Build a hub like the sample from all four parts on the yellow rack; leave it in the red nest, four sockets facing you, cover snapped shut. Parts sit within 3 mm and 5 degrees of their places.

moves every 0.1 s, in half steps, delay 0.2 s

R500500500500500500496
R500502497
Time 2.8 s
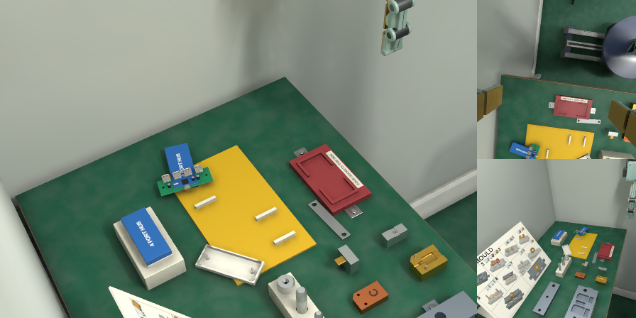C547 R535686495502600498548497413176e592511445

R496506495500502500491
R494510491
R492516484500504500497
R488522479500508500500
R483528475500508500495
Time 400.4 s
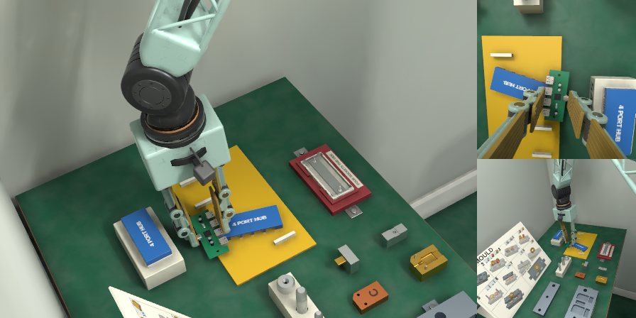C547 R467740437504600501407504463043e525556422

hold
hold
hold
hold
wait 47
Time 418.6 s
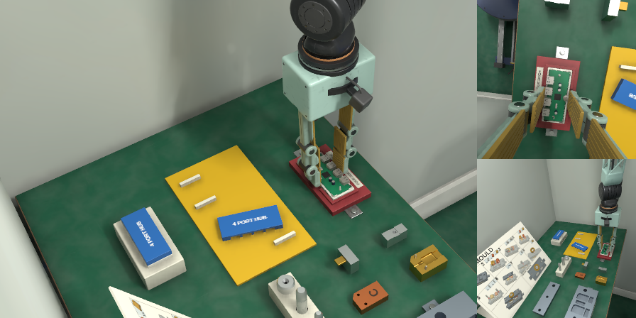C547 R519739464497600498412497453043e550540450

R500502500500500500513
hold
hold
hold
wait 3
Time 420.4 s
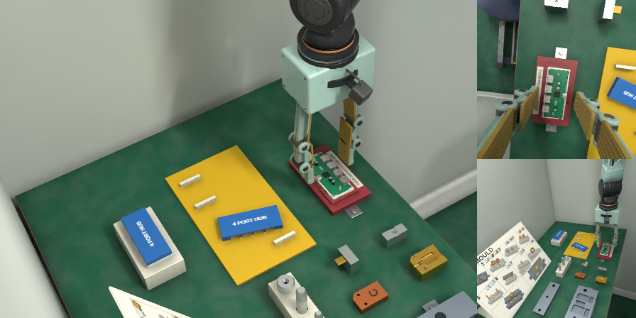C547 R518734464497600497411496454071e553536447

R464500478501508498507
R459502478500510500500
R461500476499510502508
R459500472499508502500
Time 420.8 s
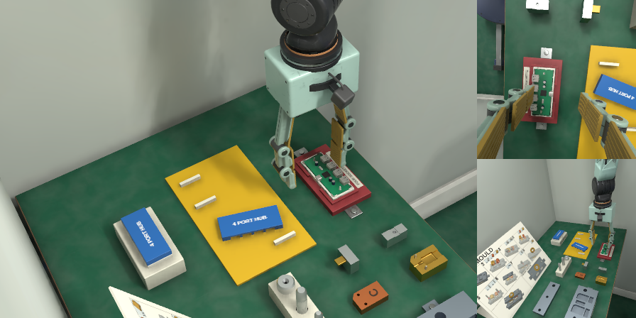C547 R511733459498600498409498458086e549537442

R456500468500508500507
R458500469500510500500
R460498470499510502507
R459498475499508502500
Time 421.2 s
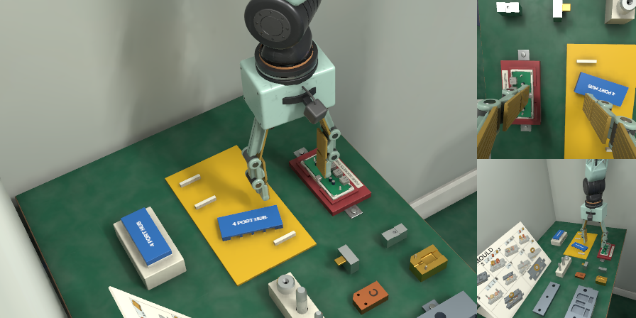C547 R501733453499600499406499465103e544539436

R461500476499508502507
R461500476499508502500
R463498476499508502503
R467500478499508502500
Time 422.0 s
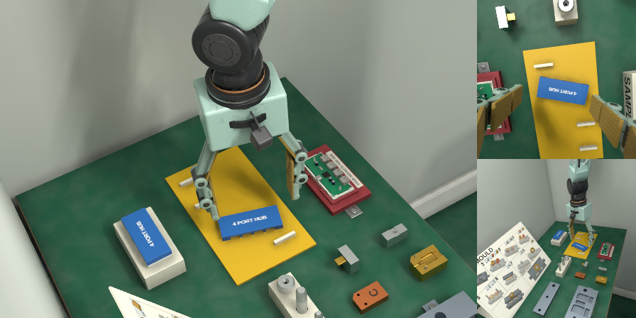C547 R486733443499600498403499478122e537544428

R498520496
R498512499
R499506502
hold
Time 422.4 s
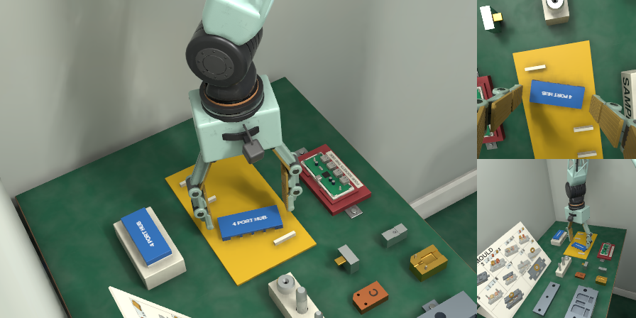C547 R484738442499600498402498480122e534547429

hold
hold
R501502498
R503506500
R503510500
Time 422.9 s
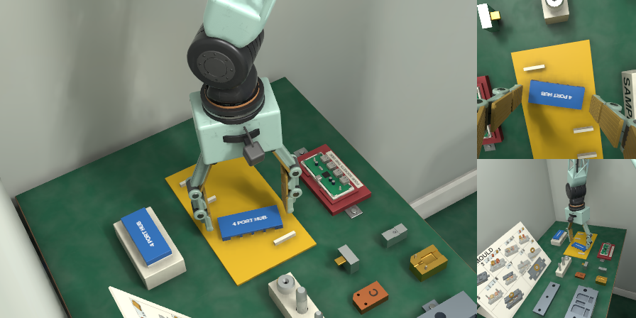C547 R484738442498600498402498480122e534547429

R503512500
R503514500
R502516501
R500512500
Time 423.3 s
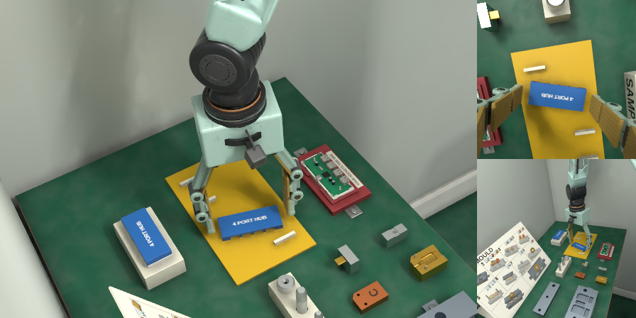C547 R485740442498600498402498480122e533549429

R500506500
R500502500
R500502500502500501474
R500500500
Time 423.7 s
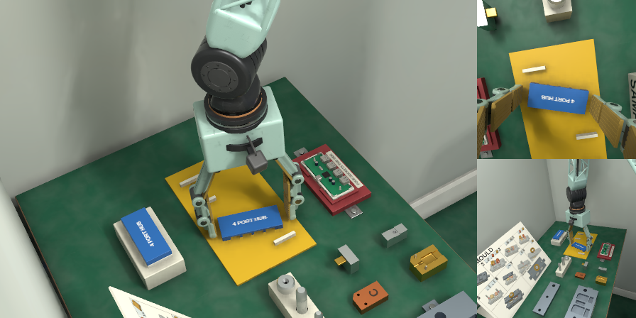C547 R485743442498600498402498480122e532550430

hold
hold
hold
hold
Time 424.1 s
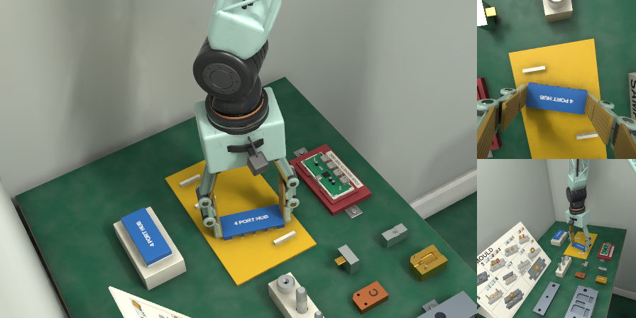C547 R485743442498600499402498480103e532550429

R500500500500500500490
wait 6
R498498499
R498496499
R500494500
R500494500
R501492498
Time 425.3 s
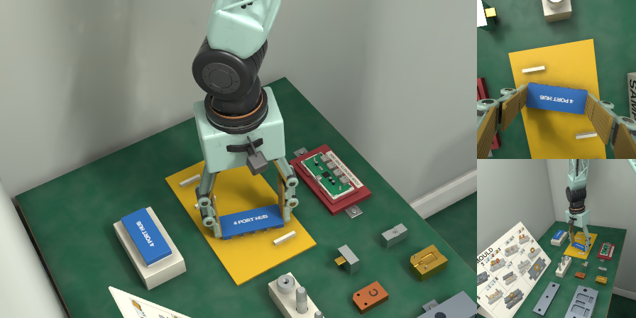C547 R485742442498600499402498480103e532549429

R501488498
R501484498
R500484500500498497500
R500484500500496497500
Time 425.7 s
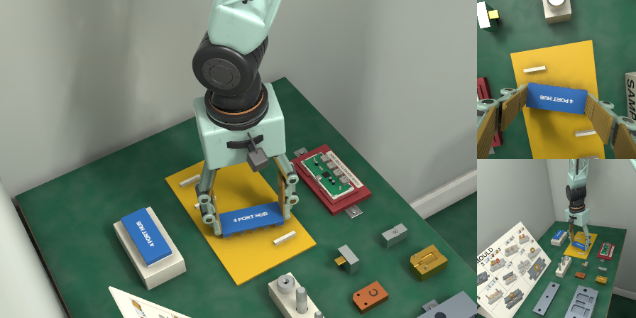C547 R485739442498600499402497480103e534547429

R500480503500494500500
R503476502500488500500
R506476505500484500500
R511480505500478500500
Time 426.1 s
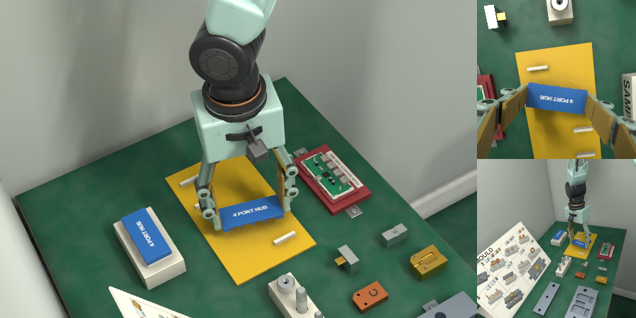C547 R485735442498600499403498474103e537544428

R516484509500474500500
R519490514498470499500
R523498517500466497500
R524502518501464498500
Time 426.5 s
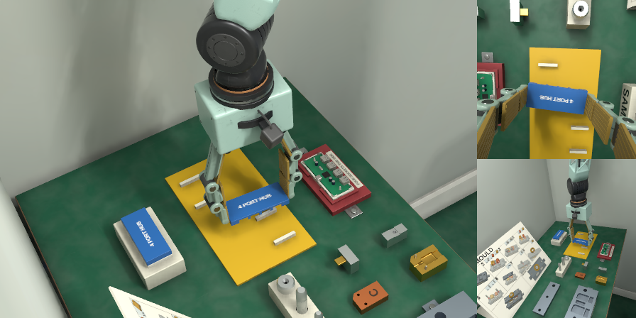C547 R489731444498600498410498456103e540541429

R524502518500464500500
R527500520500464500500
R529500519501464498500
R528500516501464498500
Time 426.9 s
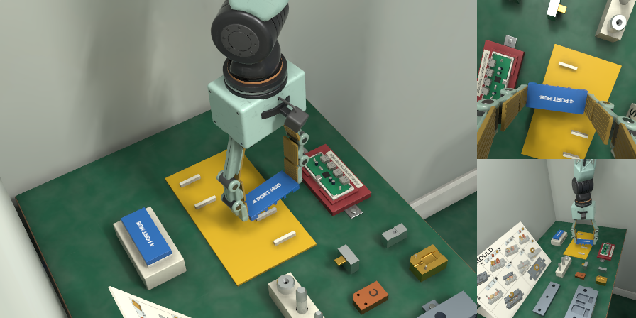C547 R495732448499600497427497432103e542540433

R530498517501464498500
R530500520501464498500
R529500519501464498500
R527500517501464498500
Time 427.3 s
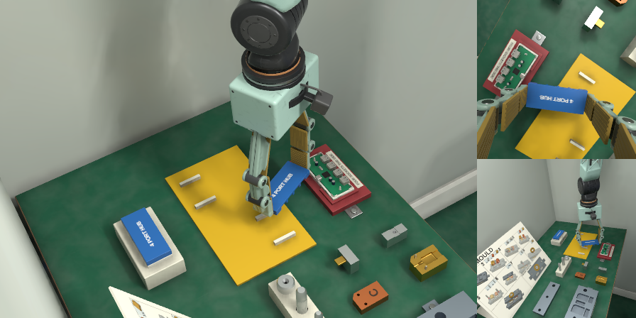C547 R502732452500600498448498414103e545538436

R530500517501464498500
R530500517500464500500
R527500517500464500500
R526498519501464498500
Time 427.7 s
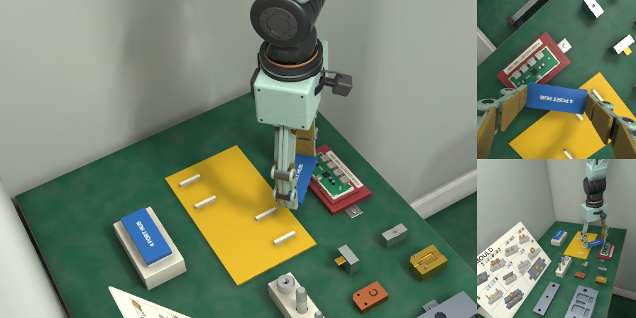C547 R509732456500600498475498403103e548537439

R524498518500464497500
R523498517500464497500
R522498514501464498500
R522500514501464498500
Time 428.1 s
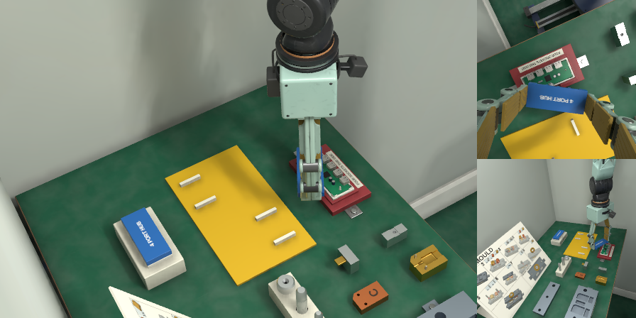C547 R514731460501600498503498400103e551536442

R521500515500466500500
R518500516500468500500
R517502515500470500500
R513508509501476498500
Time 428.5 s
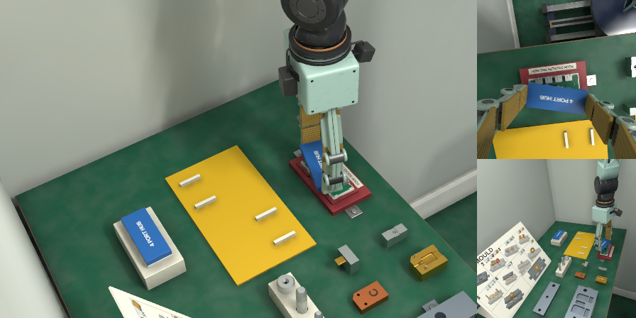C547 R519731464502600498529498404103e553535445

R508512506501480498500
R503514502501484498500
R502512501500490500500
R500512500502494501500
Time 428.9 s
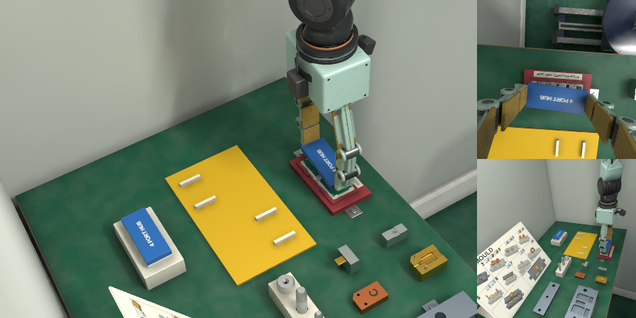C547 R521733466503600499545498411103e553536447

R501510498
R501506498
R501502498499500502500
R500502500
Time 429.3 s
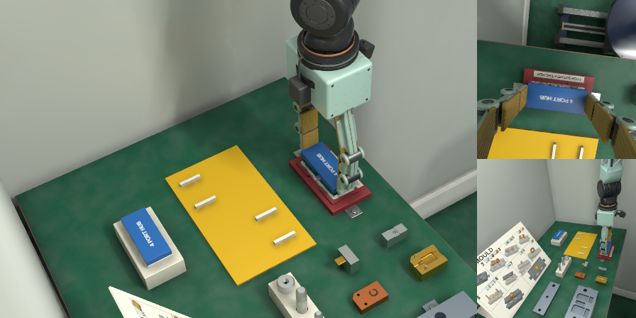C547 R521736466502600500547499412103e551538447

hold
hold
hold
hold
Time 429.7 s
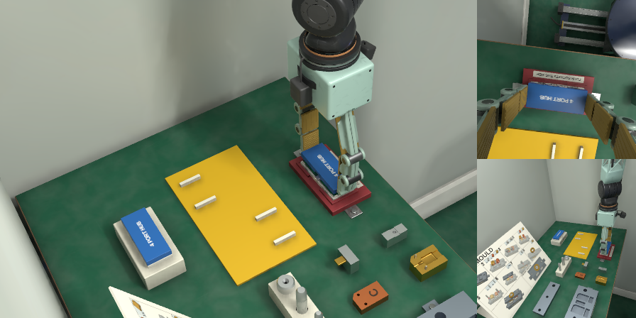C547 R521736466501600499547498412103e551538448

R497502500
R497506500
R499508502498498499500
R500506500
R500504500500500500500
hold
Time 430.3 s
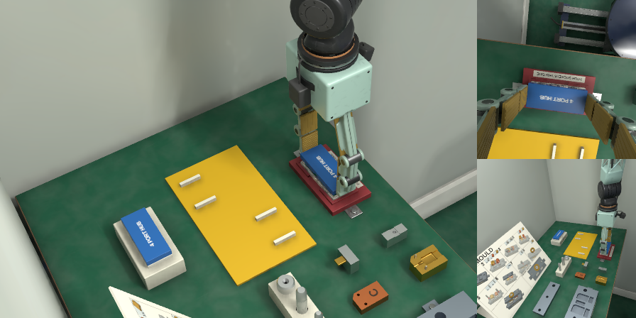C547 R521737466502600498548498412103e550539449

hold
R501502498
R501504498
R501506498
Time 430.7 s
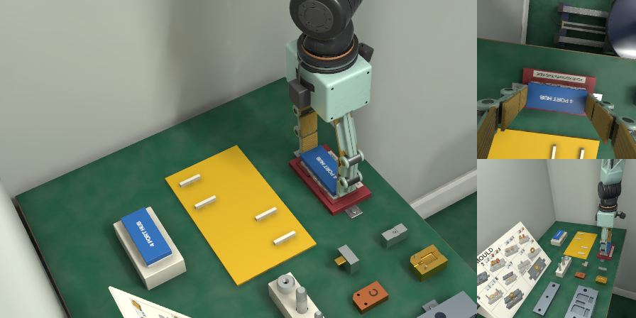C547 R521737466502600499548498412103e550539449

R500506500
R500504500
R500504500
hold
